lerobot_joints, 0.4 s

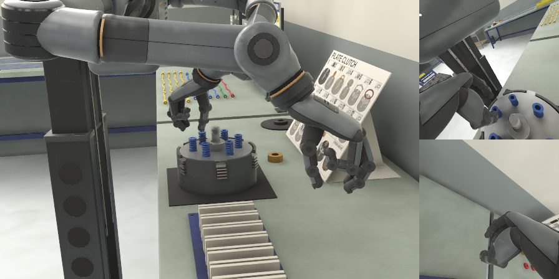R joints -44 78 32 110 74 -48 15, 429 -591 201, -1 1 -100, 98 -18 -1, 29, tips 17 24 124, 26 70 125, 6 70 125, -13 40 67. L joints 90 3 -96 88 -58 88 71, 193 -96 156, 4 17 -98, 89 -46 -4, 29, tips 17 -24 123, 26 -69 125, 6 -69 124, -13 -40 67. Torso joints 732. Base. Camera 273 -1323 493, -3 96 -29, 100 2 -4
{"right_j1.pos": -43.6, "right_j2.pos": 77.6, "right_j3.pos": 32.4, "right_j4.pos": 109.6, "right_j5.pos": 73.7, "right_j6.pos": -47.6, "right_j7.pos": 15.0, "right_grip.pos": 30, "right_thumb_x.pos": 16.6, "right_thumb_y.pos": 24.1, "right_thumb_z.pos": 123.8, "right_index_x.pos": 25.6, "right_index_y.pos": 69.7, "right_index_z.pos": 124.6, "right_middle_x.pos": 5.6, "right_middle_y.pos": 69.5, "right_middle_z.pos": 124.6, "right_ring_x.pos": -13.1, "right_ring_y.pos": 40.2, "right_ring_z.pos": 66.6, "left_j1.pos": 90.3, "left_j2.pos": 3.1, "left_j3.pos": -96.4, "left_j4.pos": 88.0, "left_j5.pos": -57.8, "left_j6.pos": 87.8, "left_j7.pos": 70.7, "left_grip.pos": 30, "left_thumb_x.pos": 16.6, "left_thumb_y.pos": -24.0, "left_thumb_z.pos": 123.3, "left_index_x.pos": 25.6, "left_index_y.pos": -69.3, "left_index_z.pos": 124.7, "left_middle_x.pos": 5.6, "left_middle_y.pos": -69.1, "left_middle_z.pos": 124.4, "left_ring_x.pos": -13.1, "left_ring_y.pos": -40.0, "left_ring_z.pos": 66.7, "t1.pos": 732.0, "forward.pos": 0.0, "left.pos": 0.0, "turn_left.pos": 0.0}

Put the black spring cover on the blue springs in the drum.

{"right_j1.pos": -43.6, "right_j2.pos": 77.6, "right_j3.pos": 32.4, "right_j4.pos": 109.6, "right_j5.pos": 73.7, "right_j6.pos": -47.6, "right_j7.pos": 15.0, "right_grip.pos": 30, "right_thumb_x.pos": 16.5, "right_thumb_y.pos": 24.2, "right_thumb_z.pos": 123.8, "right_index_x.pos": 25.7, "right_index_y.pos": 70.3, "right_index_z.pos": 124.5, "right_middle_x.pos": 5.6, "right_middle_y.pos": 68.8, "right_middle_z.pos": 124.5, "right_ring_x.pos": -13.2, "right_ring_y.pos": 40.2, "right_ring_z.pos": 66.7, "left_j1.pos": 90.2, "left_j2.pos": 3.0, "left_j3.pos": -96.4, "left_j4.pos": 87.9, "left_j5.pos": -57.7, "left_j6.pos": 87.9, "left_j7.pos": 70.7, "left_grip.pos": 49, "left_thumb_x.pos": 16.6, "left_thumb_y.pos": -2.7, "left_thumb_z.pos": 125.5, "left_index_x.pos": 27.6, "left_index_y.pos": -93.0, "left_index_z.pos": 127.0, "left_middle_x.pos": 5.6, "left_middle_y.pos": -48.1, "left_middle_z.pos": 102.4, "left_ring_x.pos": -13.2, "left_ring_y.pos": -40.0, "left_ring_z.pos": 66.1, "t1.pos": 732.0, "forward.pos": 0.0, "left.pos": 0.0, "turn_left.pos": 0.0}
